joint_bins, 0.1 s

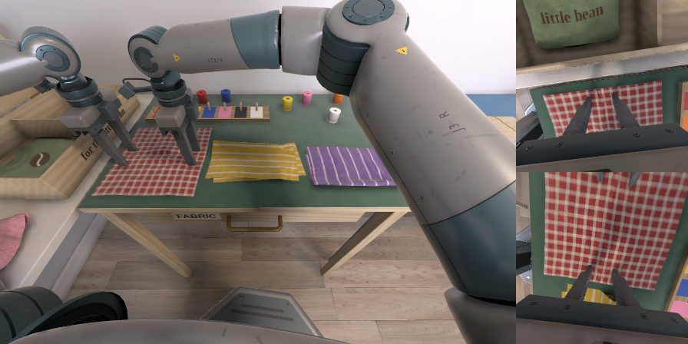R joints 107 -16 -97 75 -71 83 -8, 497 244 813, 0 0 -100, 99 13 0, 48. L joints 113 74 -102 119 100 -96 -38, 472 435 813, 0 0 -100, 99 13 0, 48. Torso joints 471. Base. Camera 130 12 1192, 65 8 -76, 12 -99 0

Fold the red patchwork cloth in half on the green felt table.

128 128 128 128 128 128 128 94 128 128 128 128 128 128 128 96 128 128 128 128
